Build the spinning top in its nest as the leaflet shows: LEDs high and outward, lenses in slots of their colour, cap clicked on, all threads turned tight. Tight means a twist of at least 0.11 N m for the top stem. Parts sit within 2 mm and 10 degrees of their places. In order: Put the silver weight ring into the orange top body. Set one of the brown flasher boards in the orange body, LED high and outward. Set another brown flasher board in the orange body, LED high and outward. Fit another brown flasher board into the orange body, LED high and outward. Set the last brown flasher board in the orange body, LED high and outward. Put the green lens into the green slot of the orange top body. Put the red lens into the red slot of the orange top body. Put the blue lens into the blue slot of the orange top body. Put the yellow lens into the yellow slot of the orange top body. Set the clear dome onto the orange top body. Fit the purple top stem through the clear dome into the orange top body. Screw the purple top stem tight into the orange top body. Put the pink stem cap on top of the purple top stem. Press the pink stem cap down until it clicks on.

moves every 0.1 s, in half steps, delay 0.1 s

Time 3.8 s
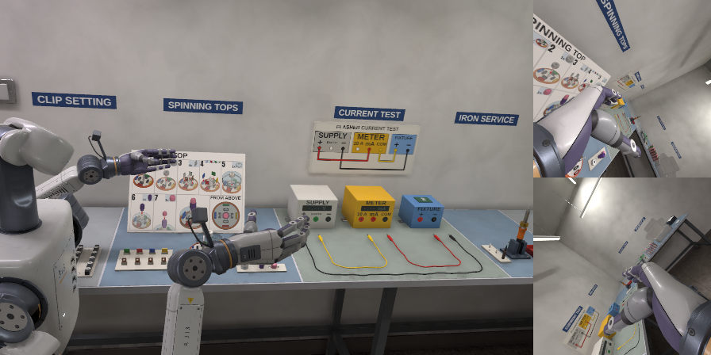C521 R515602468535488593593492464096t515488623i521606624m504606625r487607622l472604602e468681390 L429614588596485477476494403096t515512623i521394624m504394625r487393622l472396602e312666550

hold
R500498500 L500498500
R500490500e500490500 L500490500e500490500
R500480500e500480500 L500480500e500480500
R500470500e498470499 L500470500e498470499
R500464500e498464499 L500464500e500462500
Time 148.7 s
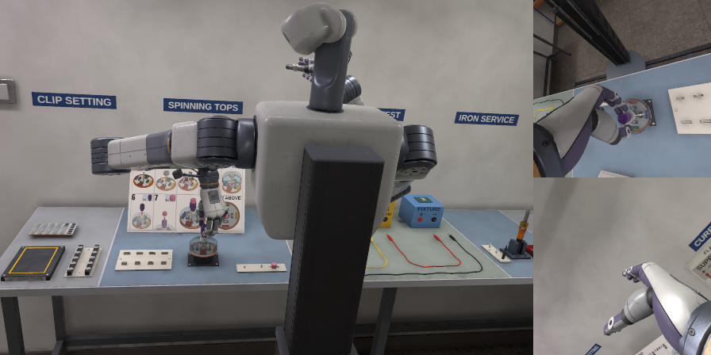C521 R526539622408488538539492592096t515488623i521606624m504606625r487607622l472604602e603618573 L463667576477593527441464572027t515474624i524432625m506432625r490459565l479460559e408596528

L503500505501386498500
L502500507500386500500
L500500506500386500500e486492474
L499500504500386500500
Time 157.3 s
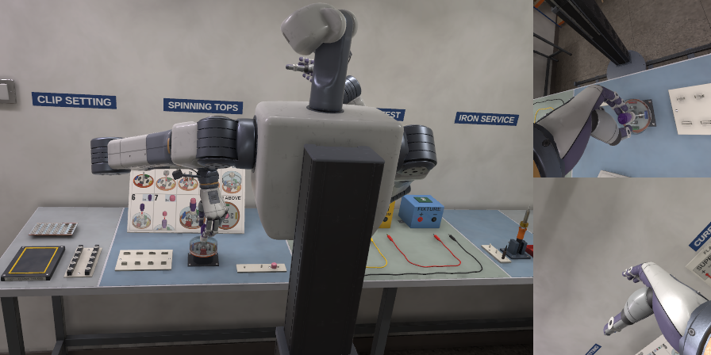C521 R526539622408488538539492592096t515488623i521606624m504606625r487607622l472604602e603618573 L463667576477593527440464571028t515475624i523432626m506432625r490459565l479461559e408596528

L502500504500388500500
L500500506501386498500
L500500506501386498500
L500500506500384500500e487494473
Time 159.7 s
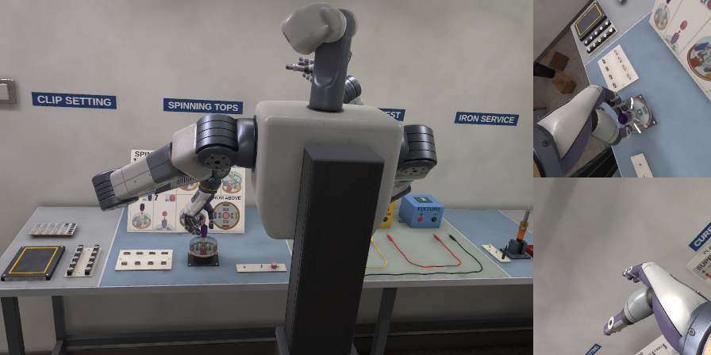C521 R526539622408488538539492592096t515488623i521606624m504606625r487607622l472604602e603618573 L463667576534593509591464523028t515475624i523432626m506432625r490460566l479461559e413614519

Lt500497501i500506500m500504501
hold
Lt500496500i500506499m500505500
Lt500495500i500501500m500506500
Lt500495500m500505500
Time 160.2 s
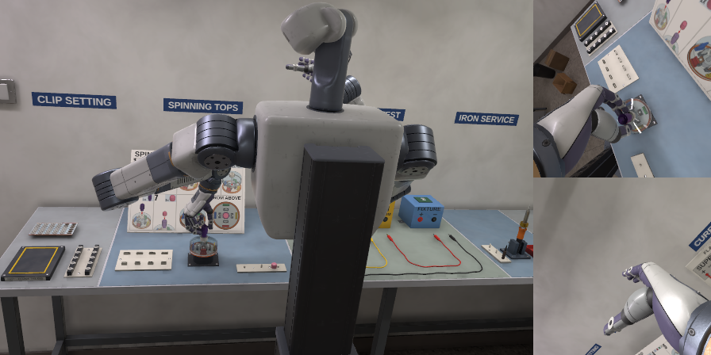C521 R526539622408488538539492592096t515488623i521606624m504606625r487607622l472604602e603618573 L463667576534593509591464523020t515472625i523437626m506436626r490460566l479461559e413614519

Lt500496499i500503499m500502499
Lt501486495i499508497m500507496r500500498l500500498
Lt502476491i498513496m499513494r500500497
L502500501500504500500t501481493i499509497m499511495r500500497l501500497
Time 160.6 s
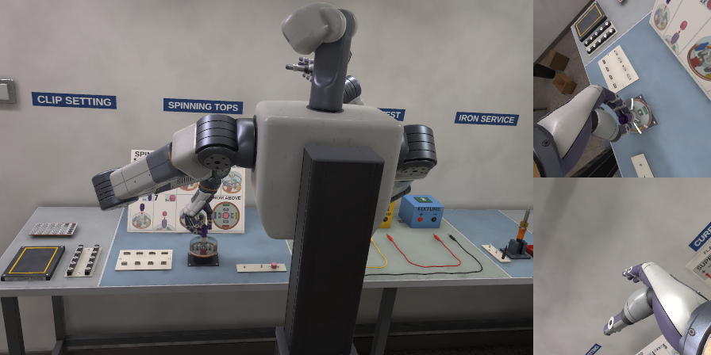C521 R526539622408488538539492592096t515488623i521606624m504606625r487607622l472604602e603618573 L463667576534593509591465523016t516469624i524438625m506437626r490460565l479461559e413614519

L502500501500520500500t501483494r500500497
L500502503501544498500r500500497l501499498
L500504506501576498500t501481493i498509497m500512494r500500497l500500498e477470493
L502504507498600499500t500482494m501511495r500500497l500500498
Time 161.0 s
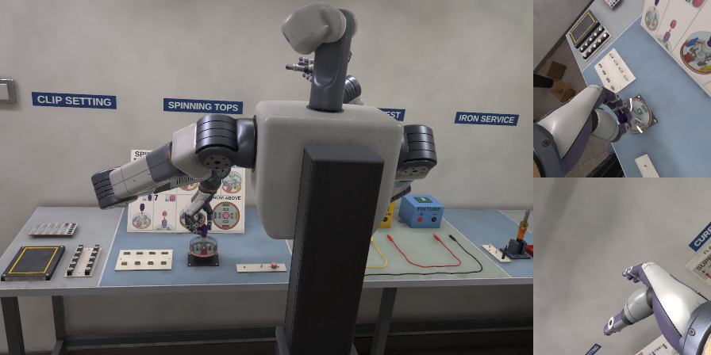C521 R526539622408488538539492592096t515488623i521606624m504606625r487607622l472604602e603618573 L463667576535594504593465509014t516468624i524439625m505438625r490460561l479460556e412613518

L503504505498610499500i498508498l500500498
L503502505501614498500t500479492i498509497m500512495r500499498l500499498
L507502504501614498500t501476490i498510496m500513494l500499498
L507504504500614500500t501475490i498511496r500499498e481468488
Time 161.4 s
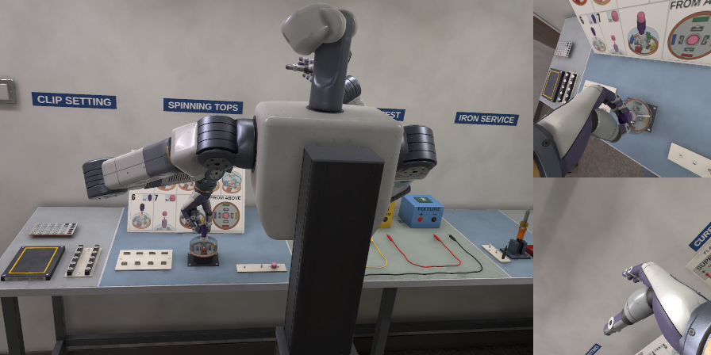C521 R526539622408488538539492592096t515488623i521606624m504606625r487607622l472604602e603618573 L463667576528593478574465443014t516468624i524439625m506438625r490460558l479460553e407606516

L507504501498614499500m500514493r499499499l500499499e483466493
L508504499498614499500l500499499
L507502498498616499500r500498499
L507504495498614499500
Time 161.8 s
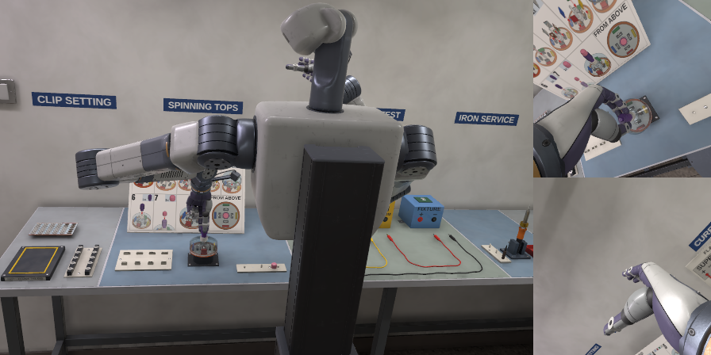C521 R526539622408488538539492592096t515488623i521606624m504606625r487607622l472604602e603618573 L463667577503594465510465407014t516468624i524440625m506438625r490459557l478458551e403599515

L505504494498612499500
L505502494498614499500
L502502494497614500500
L502502494497614500500
